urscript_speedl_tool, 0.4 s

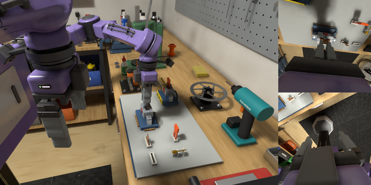R -134 247 274, 0 100 0, -1 0 -100, 94. L 23 409 575, -2 100 -6, 21 -6 -98, 12. Base. Camera 527, 0 55 83, 100 1 0

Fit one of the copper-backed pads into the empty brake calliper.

speedl(in_tool([0.000, 0.000, 0.000, 0.00, 0.00, 0.00]), a=5) # right
rq_move(0) # right
speedl(in_tool([-0.001, 0.004, 0.025, 0.11, 0.00, 0.00]), a=5) # left
rq_move(255) # left
set_base([0.000, 0.000, 0.000])
